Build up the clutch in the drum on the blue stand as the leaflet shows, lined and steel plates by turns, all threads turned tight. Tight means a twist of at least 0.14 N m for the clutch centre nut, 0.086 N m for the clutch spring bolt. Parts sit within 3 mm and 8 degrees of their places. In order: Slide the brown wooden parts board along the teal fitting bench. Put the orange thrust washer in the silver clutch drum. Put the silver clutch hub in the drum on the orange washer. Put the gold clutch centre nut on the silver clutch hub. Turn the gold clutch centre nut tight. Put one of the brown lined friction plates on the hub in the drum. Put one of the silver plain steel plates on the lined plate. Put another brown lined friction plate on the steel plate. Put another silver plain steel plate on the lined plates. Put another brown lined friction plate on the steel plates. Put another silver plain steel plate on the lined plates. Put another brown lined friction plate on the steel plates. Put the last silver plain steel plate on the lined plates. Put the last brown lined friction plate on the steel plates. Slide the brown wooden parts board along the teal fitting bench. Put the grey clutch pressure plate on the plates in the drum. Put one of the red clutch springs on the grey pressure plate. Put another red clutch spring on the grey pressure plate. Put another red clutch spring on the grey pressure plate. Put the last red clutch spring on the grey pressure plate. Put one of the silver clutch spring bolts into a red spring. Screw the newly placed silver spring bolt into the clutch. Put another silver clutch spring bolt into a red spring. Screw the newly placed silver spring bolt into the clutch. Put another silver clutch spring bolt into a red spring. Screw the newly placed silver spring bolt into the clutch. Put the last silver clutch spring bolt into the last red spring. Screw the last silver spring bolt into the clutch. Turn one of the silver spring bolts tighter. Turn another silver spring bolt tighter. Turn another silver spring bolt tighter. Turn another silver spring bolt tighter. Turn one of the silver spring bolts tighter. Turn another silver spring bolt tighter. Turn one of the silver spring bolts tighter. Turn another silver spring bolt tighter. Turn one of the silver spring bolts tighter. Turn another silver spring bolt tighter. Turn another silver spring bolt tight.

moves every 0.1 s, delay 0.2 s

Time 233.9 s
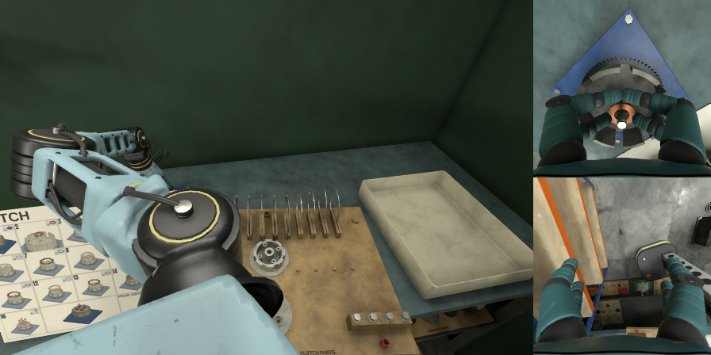C542 R600594137500600500400500493112t519434631i519566631m481566631r481434631e530550109 L412646394505600508586500448000t518507608i519493608m481479609r481521609e423557322 E567542

L501507499
L501506499
L501504500
hold
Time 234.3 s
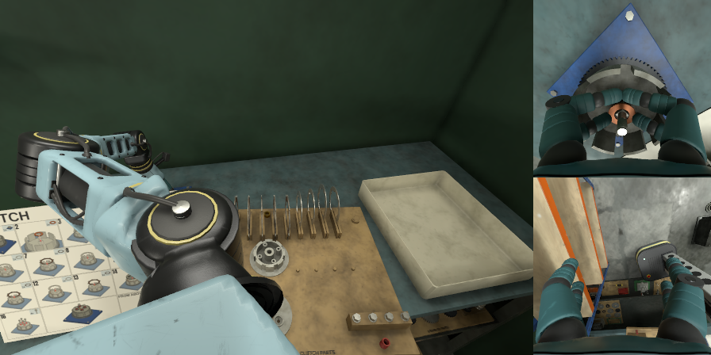C542 R600594137500600500400500493112t519434631i519566631m481566631r481434631e530550109 L412648394505600508586500448000t518507608i519493608m481479609r481521609e424558323 E567542

L500500500r500497499
hold
hold
hold
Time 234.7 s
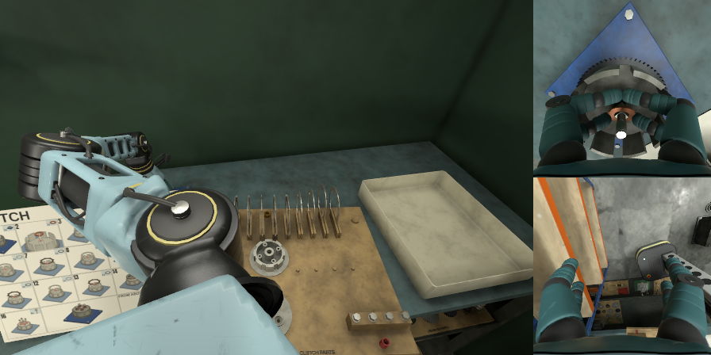C541 R600594137500600500400500493112t519434631i519566631m481566631r481434631e530550109 L412648394505600508586500448000t518507608i519493608m481479609r481521609e424559323 E567542

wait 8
L500499500
Lt500502500i500498500m500502499r500498499
Lt500510501i500491501m500499500r500501500
L501499500t500515501i500484501m500497500r500503500
